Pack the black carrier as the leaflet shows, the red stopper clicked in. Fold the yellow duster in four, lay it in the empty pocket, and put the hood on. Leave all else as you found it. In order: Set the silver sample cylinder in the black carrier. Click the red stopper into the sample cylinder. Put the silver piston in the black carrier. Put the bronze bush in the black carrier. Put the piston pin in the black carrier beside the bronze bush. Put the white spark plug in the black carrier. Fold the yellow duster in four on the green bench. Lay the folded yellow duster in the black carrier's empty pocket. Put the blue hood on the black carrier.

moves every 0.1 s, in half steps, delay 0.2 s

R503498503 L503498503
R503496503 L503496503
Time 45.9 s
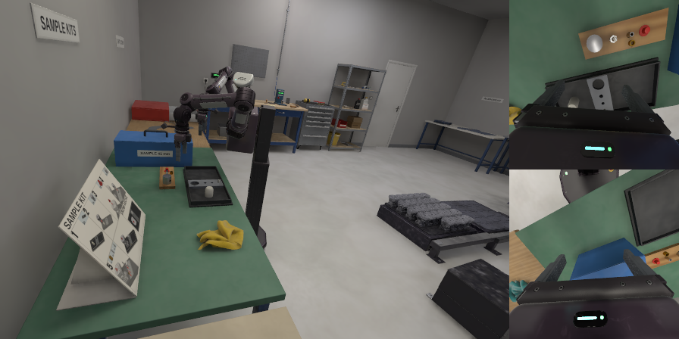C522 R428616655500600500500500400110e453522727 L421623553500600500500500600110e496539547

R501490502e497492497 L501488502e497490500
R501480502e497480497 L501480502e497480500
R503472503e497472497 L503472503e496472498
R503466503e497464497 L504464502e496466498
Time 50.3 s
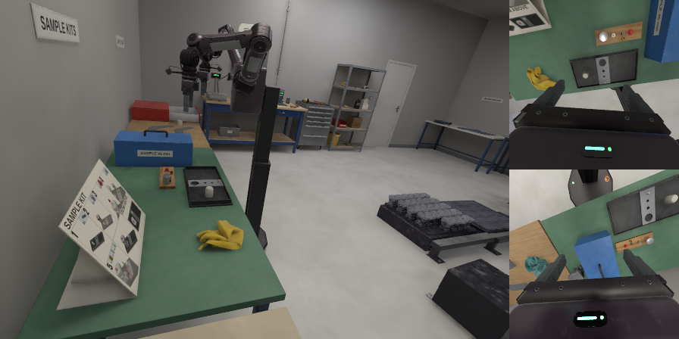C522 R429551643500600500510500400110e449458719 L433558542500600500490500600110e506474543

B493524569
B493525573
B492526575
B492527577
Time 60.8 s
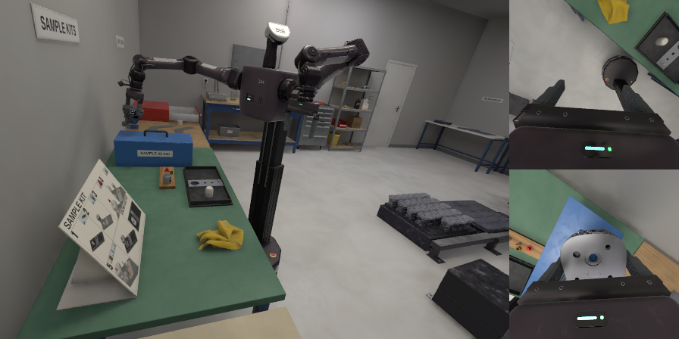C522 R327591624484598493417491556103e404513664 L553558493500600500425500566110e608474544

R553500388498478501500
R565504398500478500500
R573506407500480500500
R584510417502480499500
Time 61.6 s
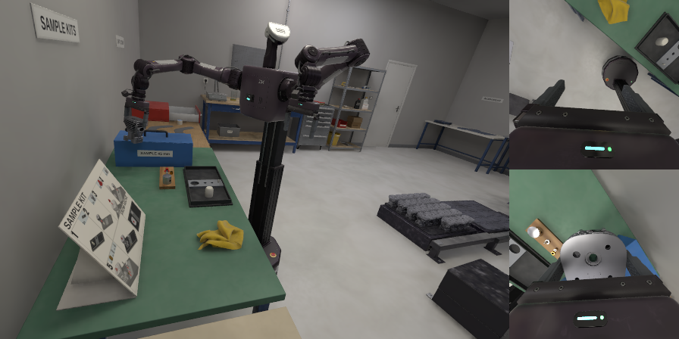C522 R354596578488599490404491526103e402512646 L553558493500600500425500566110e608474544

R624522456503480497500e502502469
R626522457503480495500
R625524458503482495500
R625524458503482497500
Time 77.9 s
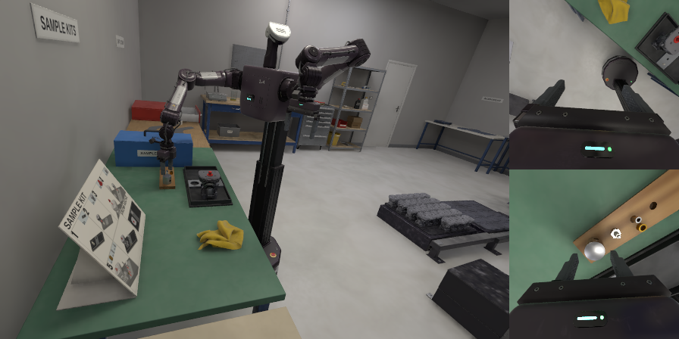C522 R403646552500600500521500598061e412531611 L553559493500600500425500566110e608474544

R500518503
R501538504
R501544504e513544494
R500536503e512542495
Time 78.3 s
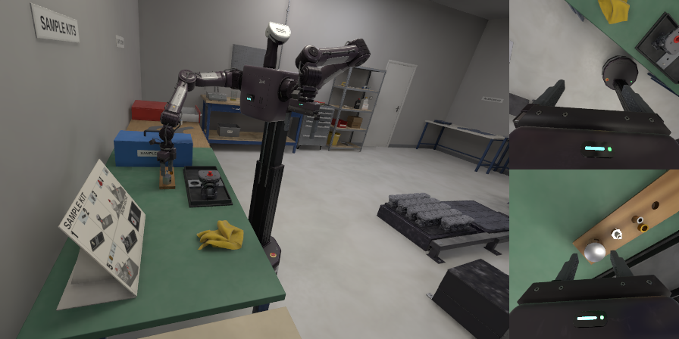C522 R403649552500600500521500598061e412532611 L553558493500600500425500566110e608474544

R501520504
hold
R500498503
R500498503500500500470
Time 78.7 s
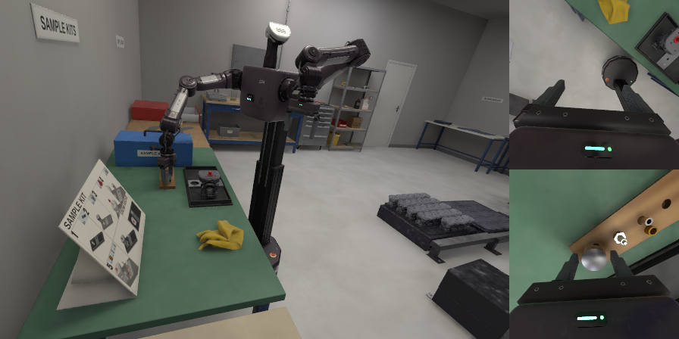C522 R403656552500600500521500598061e414539610 L553559493500600500425500566110e608474544

hold
hold
hold
hold
hold
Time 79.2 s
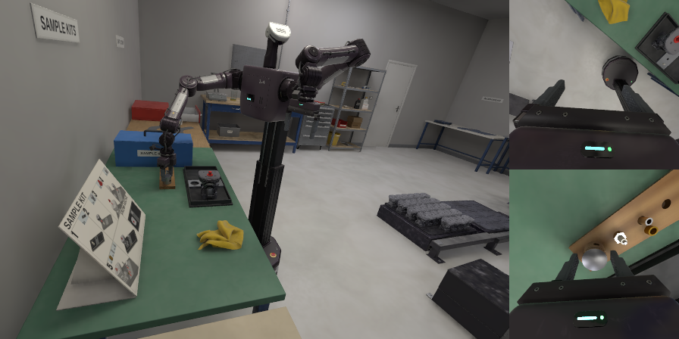C522 R403656552500600500521500598061e414539610 L553559493500600500425500566110e608474544

hold
hold
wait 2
R501472504500488500500
R505450506500476500500
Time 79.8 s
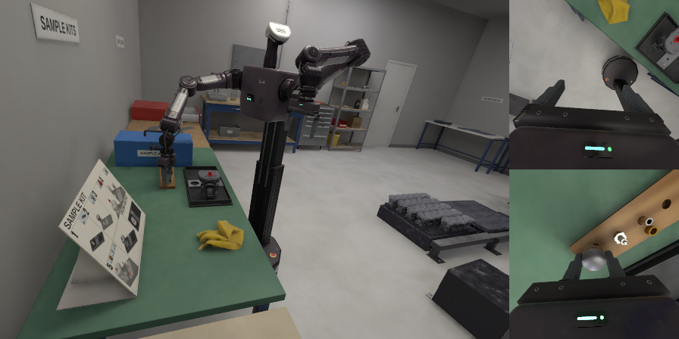C522 R403656552500600500521500598043e414539610 L553559493500600500425500566110e608474544

R526454509500466500500
R554474514500460500500
R588494519500448500500
R612508525500440500500
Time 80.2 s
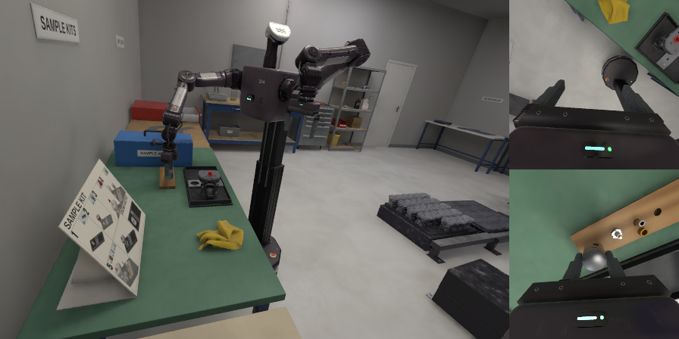C522 R407648553500600500501500600043e412533612 L553558493500600500425500566110e608474544

R620514526499440498500e503522500
R609512522500444497500e506532498
R574518518502462499500
R538524510500480500500
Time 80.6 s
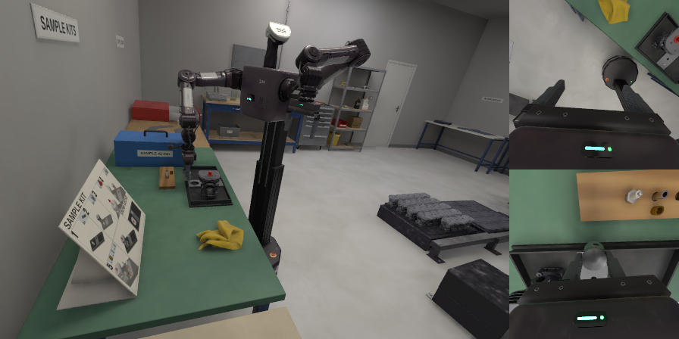C522 R431650557500600500458500591043e411532612 L553559492500600500425500566110e608474544

R515516505
hold
R500498503
hold
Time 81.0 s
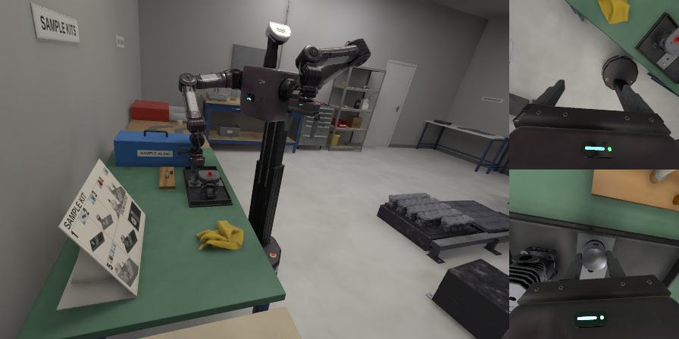C522 R439653559500600500445500584043e413536610 L553559492500600500425500566110e608474544

hold
R498502504
R498508504
R498512504
R500510503
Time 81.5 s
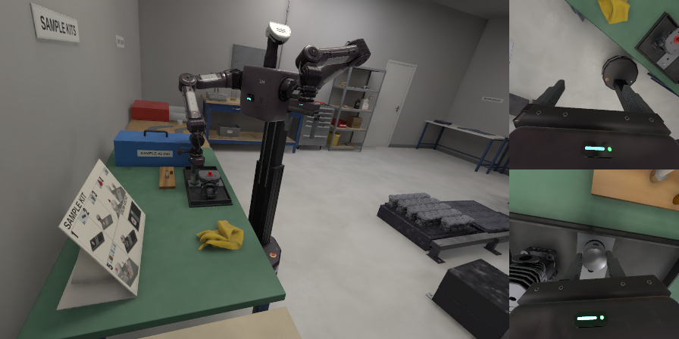C522 R439654559500600500446500584043e413536610 L553559493500600500425500566110e608474544

R501510504
R501510504
R500510503
R498508501
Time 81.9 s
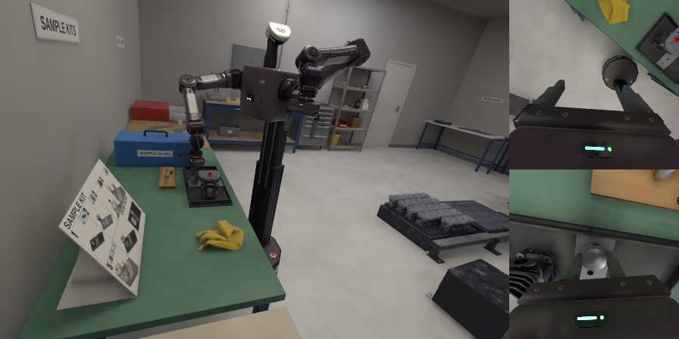C522 R439656559500600500446500584043e414538610 L553559493500600500425500566110e608474544

R500504503
hold
hold
R500500503500500500510
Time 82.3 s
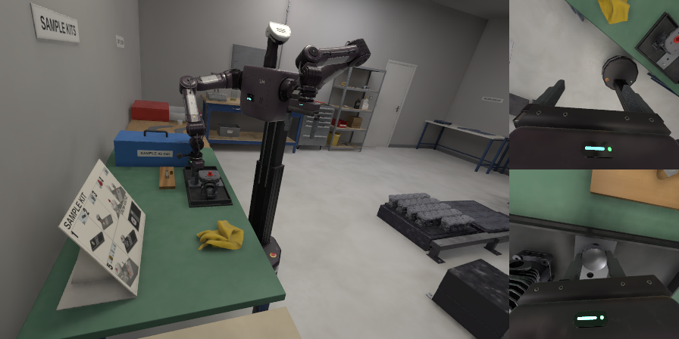C522 R439658559500600500446500584043e414539609 L553559493500600500425500566110e608474544

R500500503500500500507
hold
hold
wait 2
R500494503
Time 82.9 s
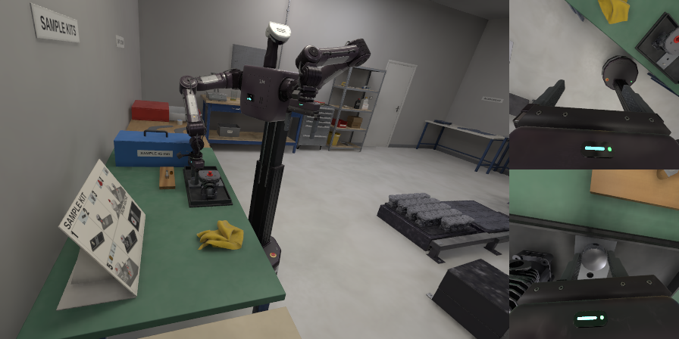C522 R439658559500600500446500584050e414539609 L553559493500600500425500566110e608474544

R500474503
R498454504
R488458510
R470474521
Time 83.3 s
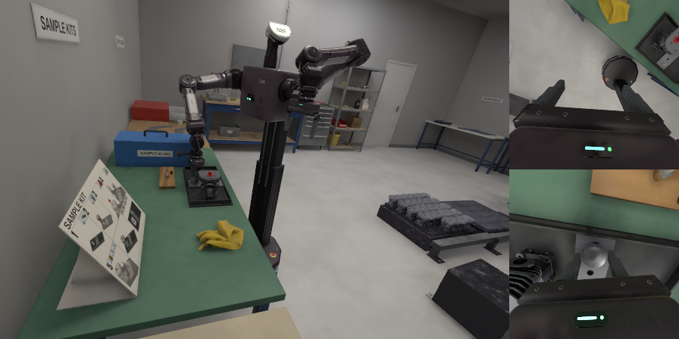C522 R439655559500600500446500584050e414538610 L553559493500600500425500566110e608474544

R441488535
R413498549499500498482e470498563
R398504559e471502573
R393506563e476508576
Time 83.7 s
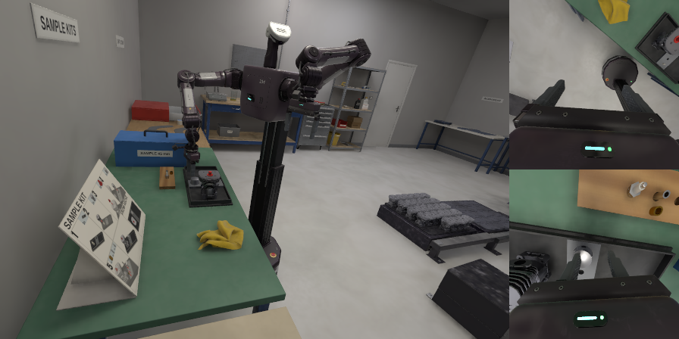C522 R429650564500600500446500584050e409533616 L553559492500600500425500566110e608474544

R401504559e483504565
R413504552e490500546
R441510535
R470516518
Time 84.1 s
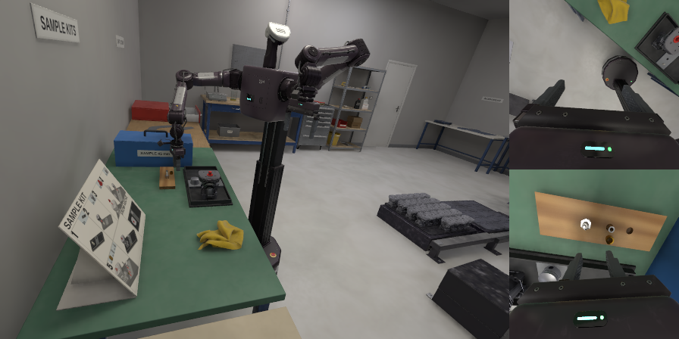C522 R407651577501600500446501584037e403534633 L553558493500600500425500566110e608474544

R489512509
R497504503
hold
hold
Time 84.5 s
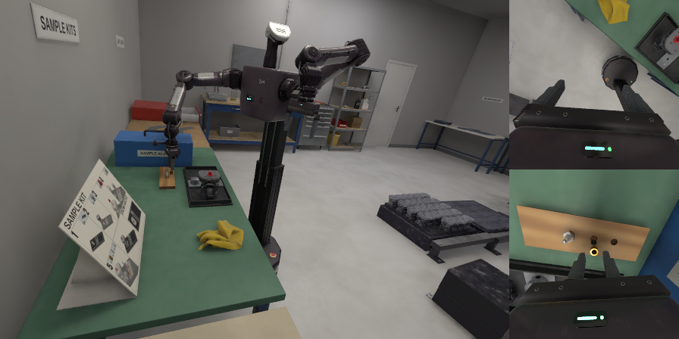C522 R400654581500600500446500584032e403534637 L553559493500600500425500566110e608474544

hold
hold
R503498500
hold
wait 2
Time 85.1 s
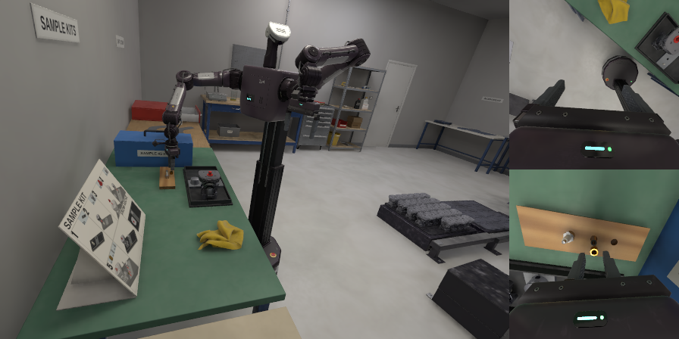C522 R400654581500600500446500584032e403535637 L553558493500600500425500566110e608474544

R500514503
R500530503
R501534504
R500528503
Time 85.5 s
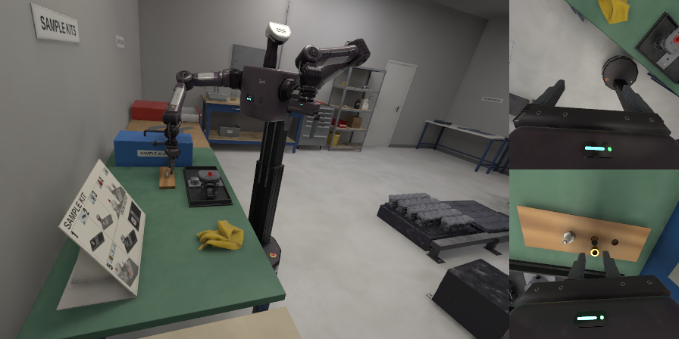C522 R400655580500600500446500584032e403535636 L553558493500600500425500566110e608474544

R500516503
hold
hold
R501498502500500500474
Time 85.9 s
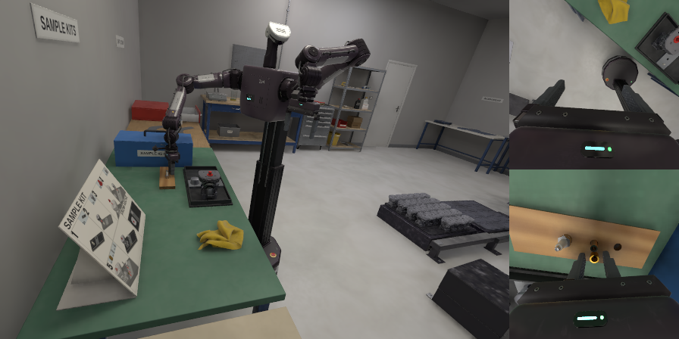C522 R400661581500600500446500584032e404539634 L553558493500600500425500566110e608474544

hold
hold
hold
hold
hold
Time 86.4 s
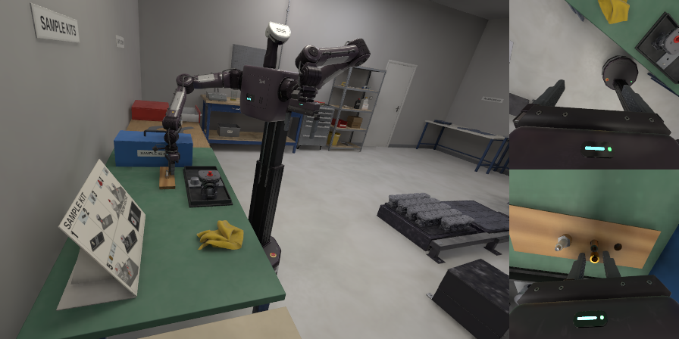C522 R400661581500600500446500584027e404539634 L553558493500600500425500566110e608474544

hold
hold
R500474503
R504452502
R521454497
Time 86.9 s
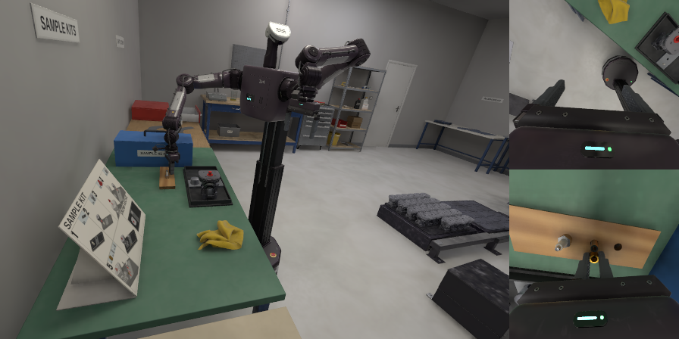C522 R400661581500600500446500584016e404539634 L553558493500600500425500566110e608474544

R544466496
R577480491
R604492486e507504468
R617500483
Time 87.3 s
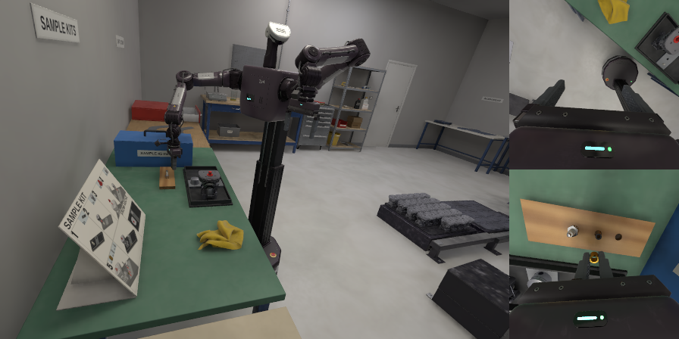C522 R405652580500600500446500584016e403534637 L553558493500600500425500566110e608474544

R619498482
R622498485
R620498486
R619498484
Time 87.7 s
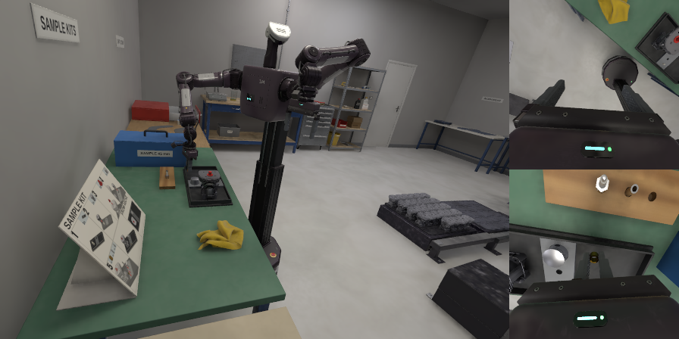C522 R430652576500600500446500584016e405537630 L553559493500600500425500566110e608474544

R616498484e538524428
R609498485500498500500
R593500488
R561510494500500500500
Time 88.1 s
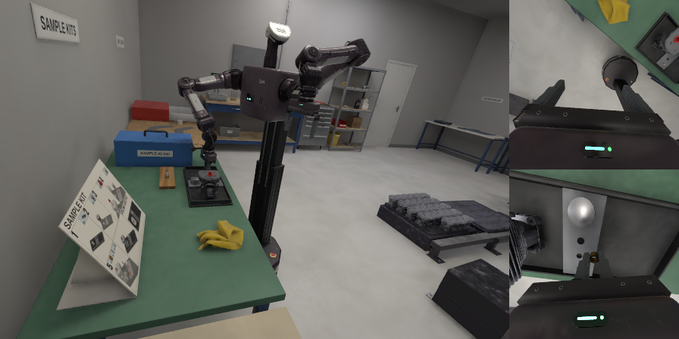C522 R456651572500600500446500584016e411542616 L553559493500600500425500566110e608474544

R528520499
R510514502
hold
hold
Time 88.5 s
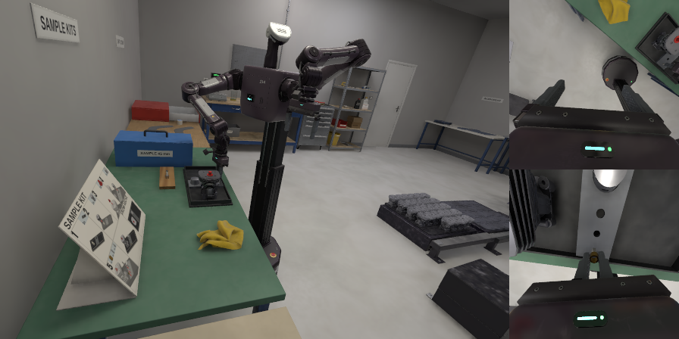C522 R471654570500600500445500584016e418547608 L553559492500600500425500566110e608474544

hold
R498500501
R498504501
R497508503
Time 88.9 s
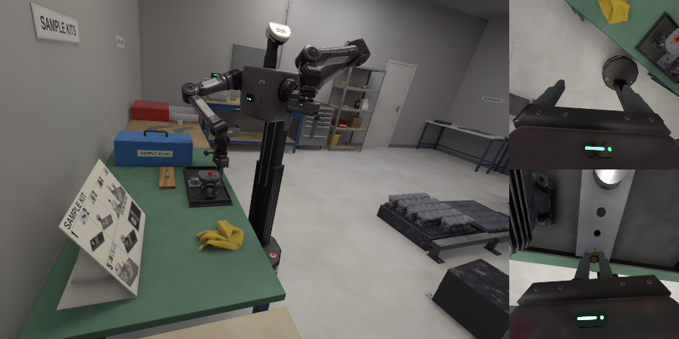C522 R471654570500600500445500584016e418548607 L553558493500600500425500566110e608474544

R497510503
R498510504
R501510504
R500510503
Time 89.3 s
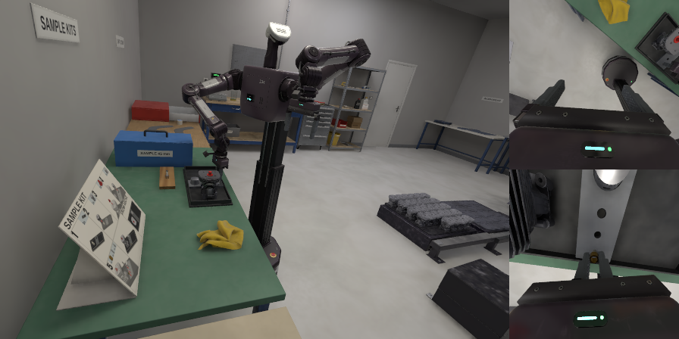C522 R470656570500600500445500584016e419549608 L553559493500600500425500566110e608474544

R500510503
R501510502
R501510502
R500510503
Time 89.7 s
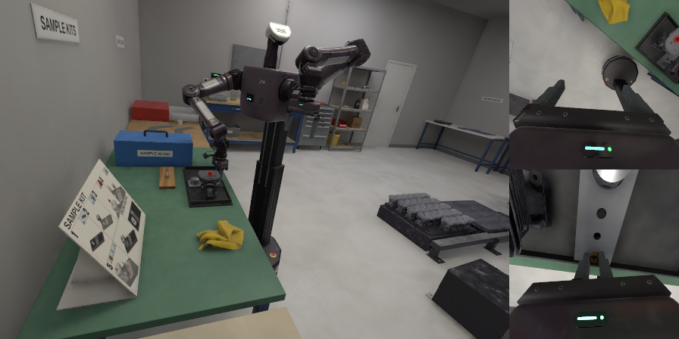C522 R470658570500600500445500584016e419550608 L553559493500600500425500566110e608474544

hold
R500502503
hold
hold
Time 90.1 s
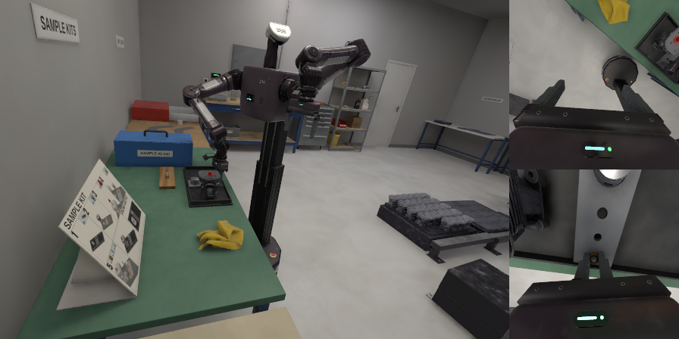C522 R471660570500600500445500584016e420551607 L553558493500600500425500566110e608474544

R500500503500500500510
R500500503500500500507
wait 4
R500494503
R500474503
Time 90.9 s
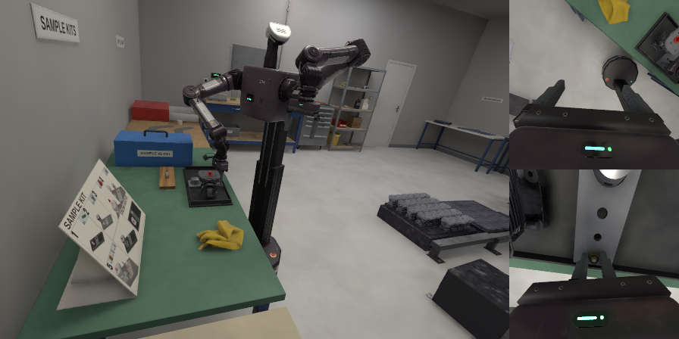C522 R471660570500600500445500584023e420551607 L553559493500600500425500566110e608474544

R490460504500500500505
R467466505
R440480510
R408490513
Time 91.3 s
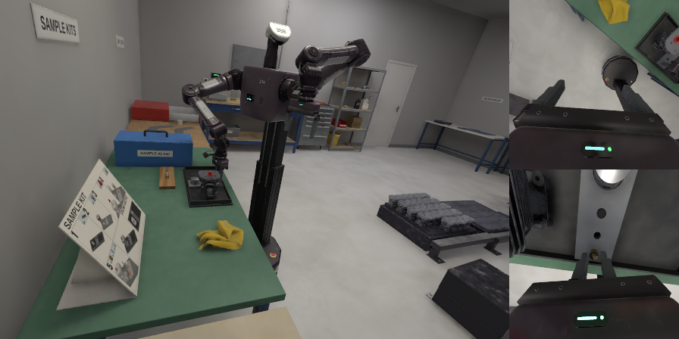C522 R470656570500600500445500584023e418549608 L553559493500600500425500566110e608474544

R387492516e461464555
R378492515e463462558
R379492513e471468555
R380492514e478474548
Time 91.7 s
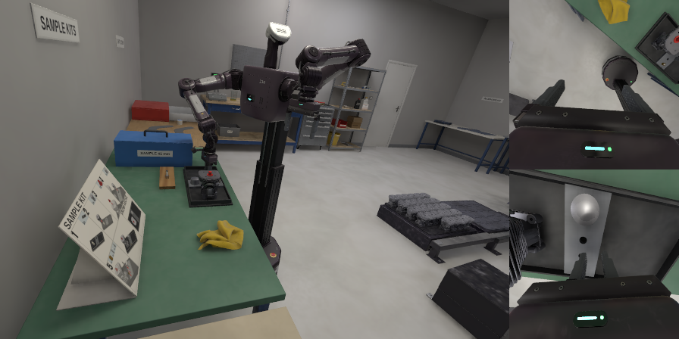C522 R451653572500600500445500584028e410542618 L553558493500600500425500566110e608474544

R380490514e483476544
R378492515e488480535
R380494517e491482526
R384492513
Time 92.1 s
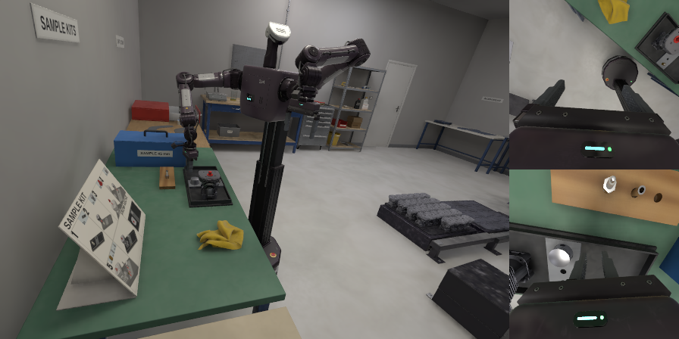C522 R424651574500600500445500584028e405536630 L553558493500600500425500566110e608474544

R401494511
R437506510
R468514506
hold
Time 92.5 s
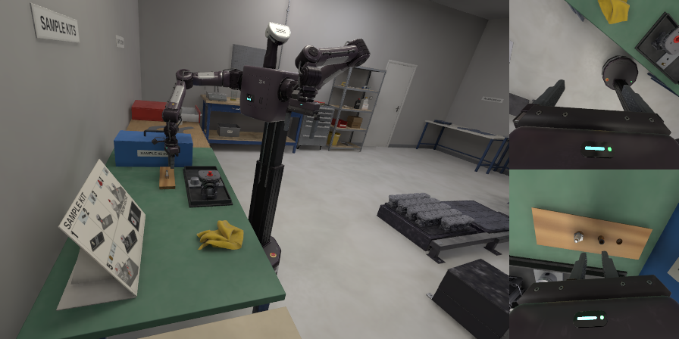C522 R399650577501600500445500584028e403533634 L553558493500600500425500566110e608474544

R500500500
R501500502498500501500
hold
hold
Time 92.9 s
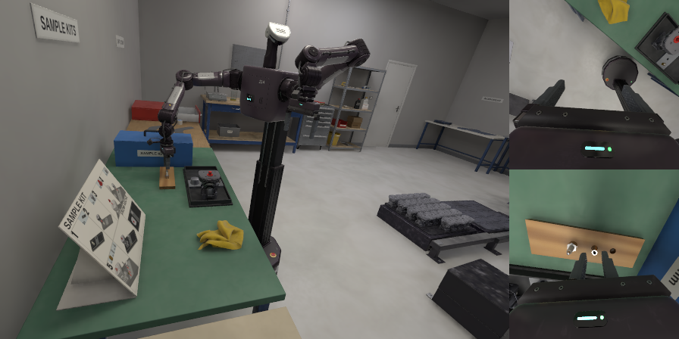C522 R395652577500600500445500584028e403534634 L553558493500600500425500566110e608474544

R501514504
R502530506
R502536506
R501532502
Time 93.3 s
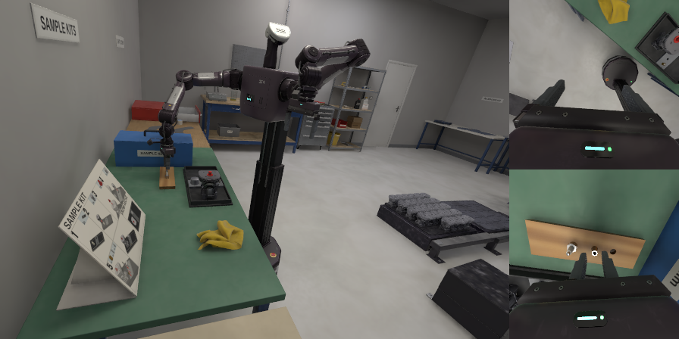C522 R395653577500600500445500584028e403535634 L553558493500600500425500566110e608474544

R501518502
R501504502
hold
R501498504500502500472
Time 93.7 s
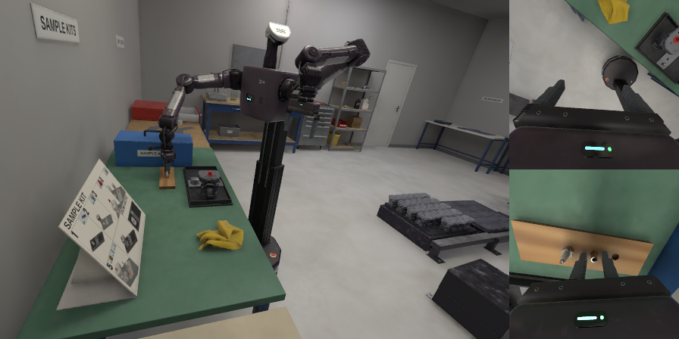C522 R395660578500600500445500584028e405539632 L553558493500600500425500566110e608474544

R500498503
hold
hold
hold
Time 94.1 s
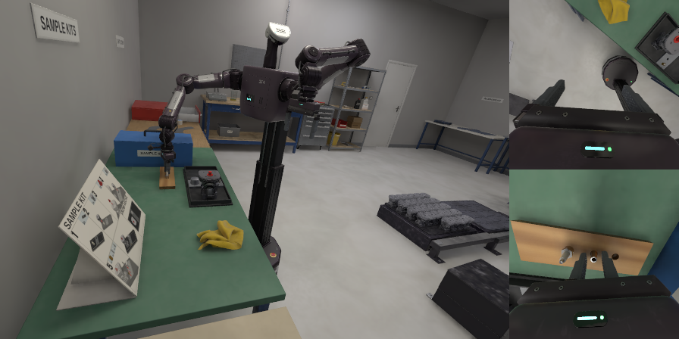C522 R395660578500600500446500584022e405539632 L553558493500600500425500566110e608474544

hold
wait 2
R501474502
R503450503
R510442502
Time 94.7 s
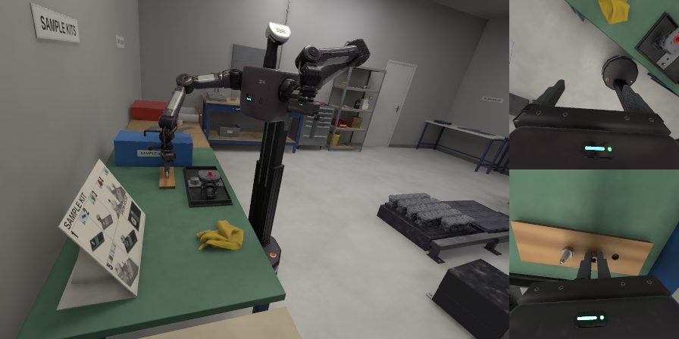C522 R395660578500600500446500584010e405539632 L553558493500600500425500566110e608474544

R526448499
R559468491e499482493
R592492487
R610504484
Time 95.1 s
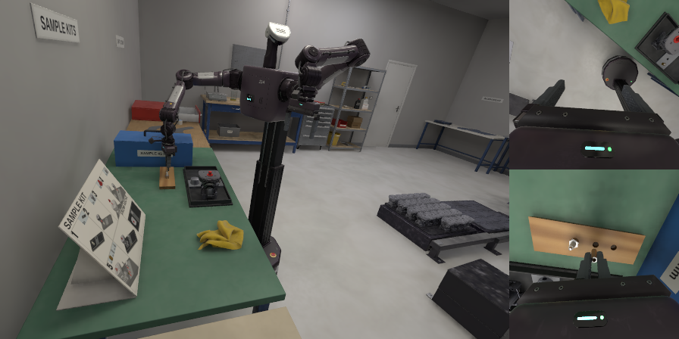C522 R398649577500600500446500584010e403533636 L553558493500600500425500566110e608474544

R619506482
R622506482
R620506483
R620506483e526522438
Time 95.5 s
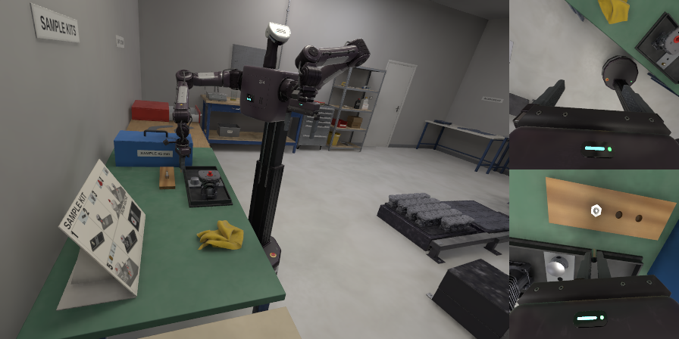C522 R420648574500600500446500584010e404534631 L553558493500600500425500566110e608474544

R619506484
R609506485
R595508487
R563514490
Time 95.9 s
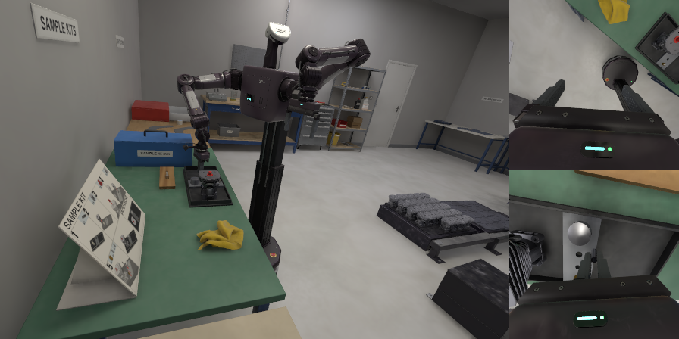C522 R447650569500600500446500584010e409539618 L553558493500600500425500566110e608474544

R530520498
R510514502
hold
hold
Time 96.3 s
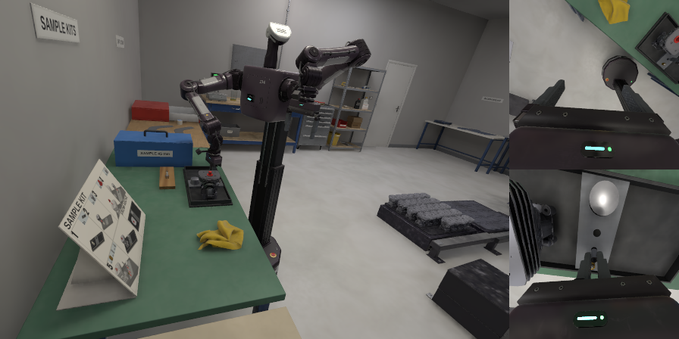C522 R462653567500600500446500584010e415545610 L553559492500600500425500566110e608474544

hold
hold
R501504502
R500508503
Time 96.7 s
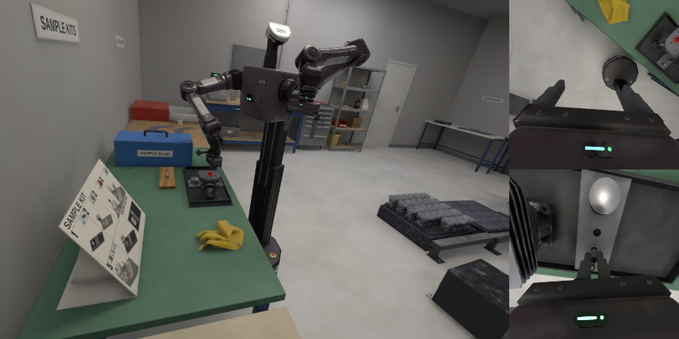C522 R462654567500600500446500584010e416545610 L553558493500600500425500566110e608474544

R498510504
R500510503
R500512503
R500510503
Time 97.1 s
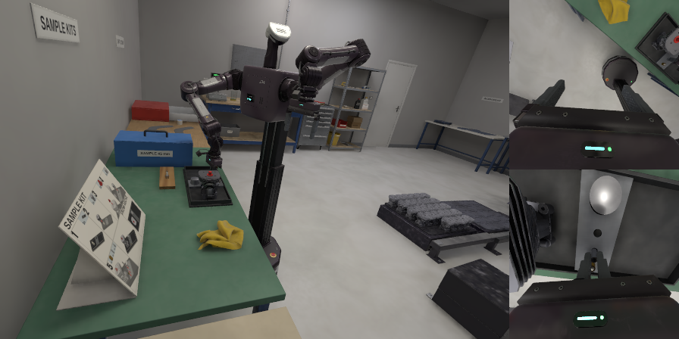C522 R462655567500600500446500584010e416546610 L553559493500600500425500566110e608474544

R500510503
R500510503
hold
hold
